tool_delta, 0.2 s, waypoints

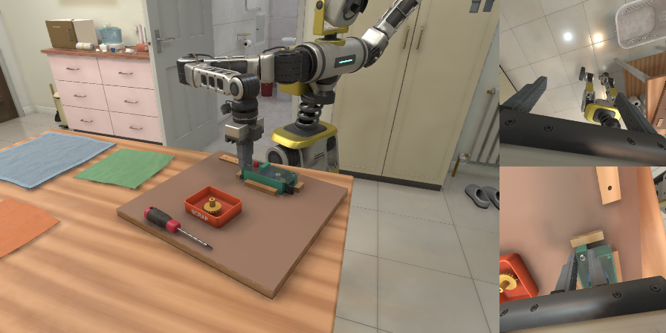R -14 398 773, 0 100 0, 61 0 80, 18. L 703 25 1059, 0 100 0, -76 0 -65, 110. Base. Camera 1400, 0 47 88, 100 0 0

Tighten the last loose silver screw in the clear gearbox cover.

R500500500500500445500 L500500500 B500500500
